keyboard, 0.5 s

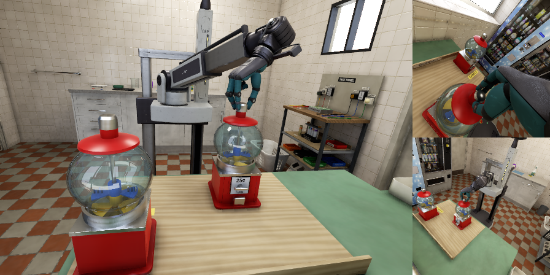R 110 89 581, 1 100 -1, -92 0 -39, 24, tips 15 28 122, 24 66 123, 7 67 123, -8 28 65, -17 31 57. Base. Camera 401, 2 32 95, 100 -6 0

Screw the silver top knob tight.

> e3 x15 thumb 1 -2 1 middle 0 1 1
